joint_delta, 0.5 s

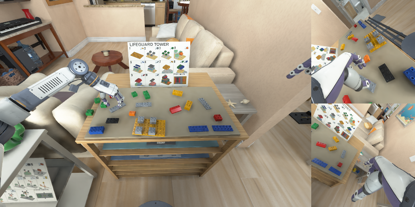R joints 47 73 10 119 84 -115 27, 391 -420 329, 0 0 -100, 100 0 0, 72, tips 15 -12 123, 15 105 124, 6 44 74, -10 40 66, -21 39 60. L joints 72 50 -68 84 110 -78 -59, 563 222 85, -1 0 -100, -2 100 0, 42, tips 15 -18 124, 24 -75 125, 7 -75 125, -10 -40 66, -22 -39 59. Torso joints 607. Base. Head 0 45. Camera 131 0 521, 71 0 -71, 0 -100 0

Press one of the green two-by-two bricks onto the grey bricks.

R495499505502499499500499t500500500i500500500m500500501r500500500l500500500 L517469513281509431345501t500500500i500499500m500499500r500500500l501500500 T501 B500500500
